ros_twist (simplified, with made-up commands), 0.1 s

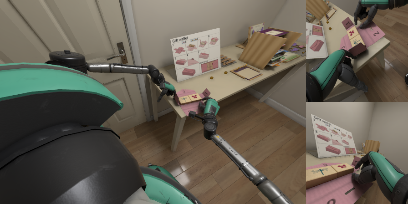R 581 156 24, 55 57 -61, 77 -7 63, 6, tips 15 32 124, 16 62 125, 6 44 75, -9 40 66, -22 39 60. L 461 332 21, -16 1 -99, -86 48 15, 68, tips 15 12 123, 16 -98 125, 7 -43 74, -10 -41 66, -22 -39 59. Base. Head 45 45. Camera 101 57 515, 43 50 -75, 70 -71 -7

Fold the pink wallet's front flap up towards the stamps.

right_twist: {linear: {x: 0.000, y: 0.000, z: 0.000}, angular: {x: 0.00, y: 0.00, z: 0.00}}
right_gripper: {position: 0.014}
right_thumb: {thumb_x: 0.000, thumb_y: 0.000, thumb_z: 0.000}
right_index: {index_x: 0.000, index_y: 0.000, index_z: 0.000}
right_middle: {middle_x: 0.000, middle_y: 0.000, middle_z: 0.000}
right_ring: {ring_x: 0.000, ring_y: 0.000, ring_z: 0.000}
right_little: {little_x: 0.000, little_y: 0.000, little_z: 0.000}
left_twist: {linear: {x: 0.000, y: 0.000, z: 0.000}, angular: {x: 0.00, y: 0.00, z: 0.00}}
left_gripper: {position: 0.068}
left_thumb: {thumb_x: 0.000, thumb_y: 0.000, thumb_z: 0.000}
left_index: {index_x: 0.007, index_y: 0.012, index_z: 0.000}
left_middle: {middle_x: 0.000, middle_y: 0.000, middle_z: 0.000}
left_ring: {ring_x: 0.000, ring_y: 0.000, ring_z: 0.000}
left_little: {little_x: 0.000, little_y: 0.000, little_z: 0.000}
cmd_vel: {linear: {x: 0.000, y: 0.000}, angular: {z: 0.00}}
head: {pan: 0.00, tilt: 0.00}
